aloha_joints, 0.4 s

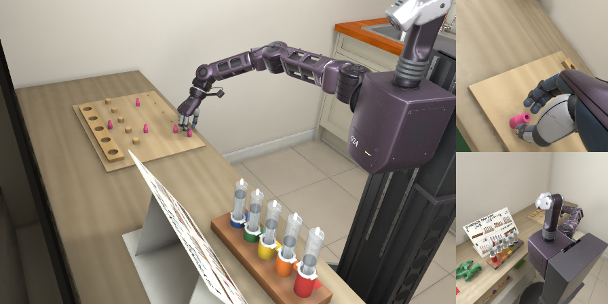R joints 86 73 -115 54 147 -51 -78, 471 -505 46, 1 1 -100, 83 56 1, 23, tips 13 22 104, 20 58 105, 5 57 105, -8 33 56, -17 33 50. Torso joints 632. Base. Camera 730 676 765, -27 -78 -56, -95 29 6
[1.495, 1.279, -2.001, 0.947, 2.571, -0.891, -1.369, 0.28, 0.013, 0.022, 0.104, 0.020, 0.058, 0.105, 0.005, 0.057, 0.105, -0.008, 0.033, 0.056, -0.017, 0.033, 0.050, 0.632, 0.000, 0.000, 0.000]

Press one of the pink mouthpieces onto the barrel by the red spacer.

[1.336, 1.257, -1.851, 0.900, 2.563, -0.884, -1.401, 0.16, 0.013, 0.026, 0.104, 0.020, 0.052, 0.105, 0.005, 0.050, 0.105, -0.008, 0.034, 0.056, -0.018, 0.033, 0.050, 0.632, 0.000, 0.000, 0.000]
